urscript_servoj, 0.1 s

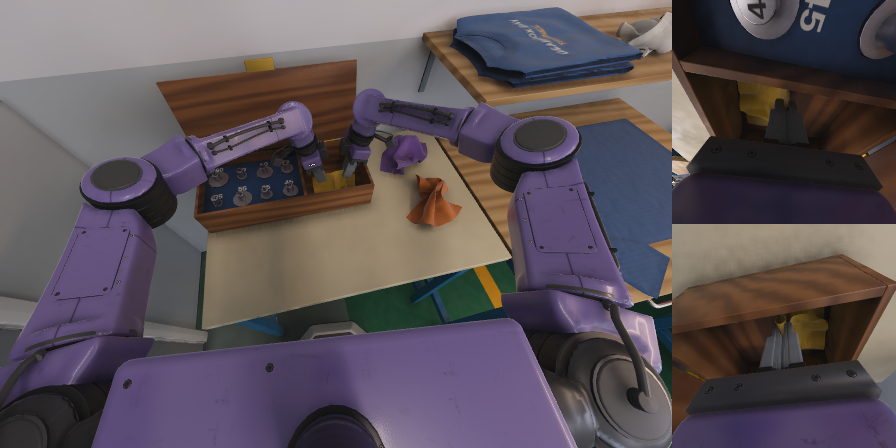R joints 100 21 64 66 -37 -79 -39, 605 -88 69, -4 25 -97, -99 -13 1, 4. L joints 92 13 78 65 -52 -81 -11, 595 -7 69, 3 -25 -97, 99 12 0, 5. Torso joints 696. Base. Head -6 60. Camera 116 -7 605, 49 -5 -87, -10 -100 0
servoj([1.7379, 0.3740, 1.1246, 1.1563, -0.6395, -1.3799, -0.6792]) # right
rq_move(243) # right
servoj([1.6008, 0.2233, 1.3614, 1.1275, -0.9104, -1.4102, -0.1953]) # left
rq_move(243) # left
set_torso([0.696])
set_base([0.000, 0.000, 0.0000])
set_head([-0.0984, 1.0502])

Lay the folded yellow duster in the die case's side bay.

servoj([1.6903, 0.3234, 1.1278, 1.0531, -0.6342, -1.3797, -0.7250]) # right
rq_move(239) # right
servoj([1.5653, 0.1851, 1.3601, 1.0342, -0.9142, -1.3988, -0.2547]) # left
rq_move(239) # left
set_base([0.000, 0.000, 0.0002])
